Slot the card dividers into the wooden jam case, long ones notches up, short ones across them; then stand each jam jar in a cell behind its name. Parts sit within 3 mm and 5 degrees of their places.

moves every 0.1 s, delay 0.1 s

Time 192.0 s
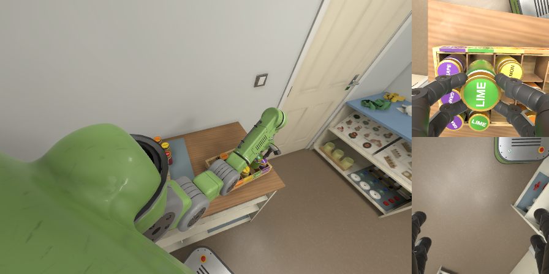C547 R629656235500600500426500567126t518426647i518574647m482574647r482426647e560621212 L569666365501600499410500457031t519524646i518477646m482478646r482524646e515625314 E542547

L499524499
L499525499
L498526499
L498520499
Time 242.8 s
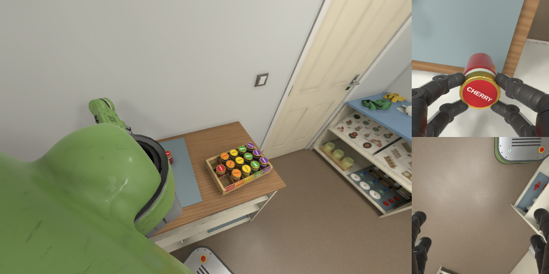C547 R630655235500600500426500567126t518426647i518574647m482574647r482426647e562620213 L387661397492598517410500457035t519525646i518474646m482478645r482521646e439610324 E542547

L553486489t499484494
L555493489
L555496489
L556498488
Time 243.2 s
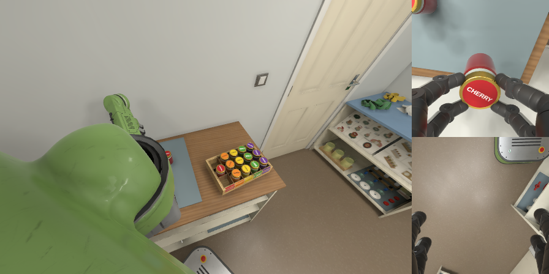C547 R630655235500600500426500567126t518426647i518574647m482574647r482426647e562620212 L409657393492598517410500457035t519524646i518474646m482478645r482521645e452617316 E542547

L555498488
L555499488
L556499488
L556499488
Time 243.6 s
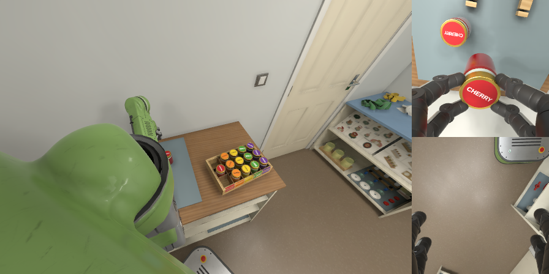C547 R629655235500600500426500567126t518426647i518574647m482574647r482426647e561620213 L433657389492598517410500457035t519524646i518474646m482478645r482521645e463621309 E542547

L556499488
L555499488
L555498488
L555499488
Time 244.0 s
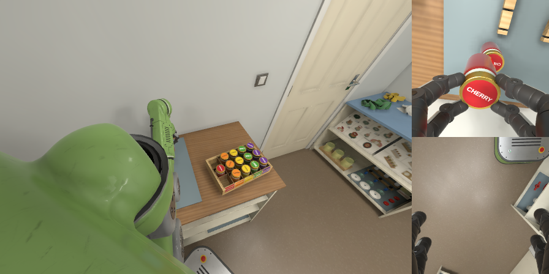C547 R629655235500600500426500567126t518426647i518574647m482574647r482426647e561620213 L456657384492598516410500457035t519524646i518474646m482478645r482521645e471624302 E542547

L555499488
L555499488
L555499488
L555499488
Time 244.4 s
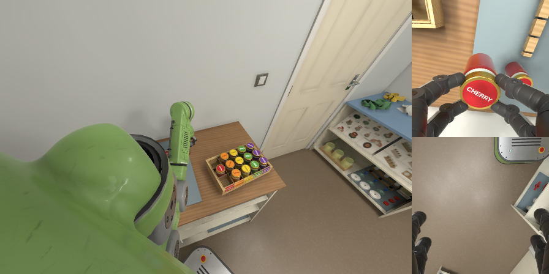C547 R629655235500600500426500567126t518426647i518574647m482574647r482426647e561620213 L480657380492598516410500457035t519524646i518474646m482478645r482521645e477625299 E542547

L555499489
L554498489
L552498489
L545499490
